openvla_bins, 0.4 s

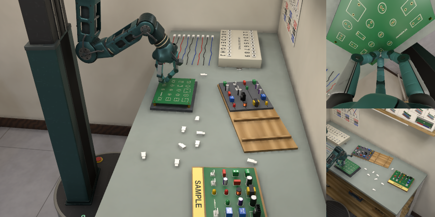R 4 -118 1377, -4 80 60, -99 3 -10, 4, tips 0 -10 152, 9 5 151, -10 5 152. Base. Camera 715, -4 -84 -55

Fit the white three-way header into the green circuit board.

128 129 129 128 128 128 0 128 128 128 128 128 128 128 128 129 128 128 128
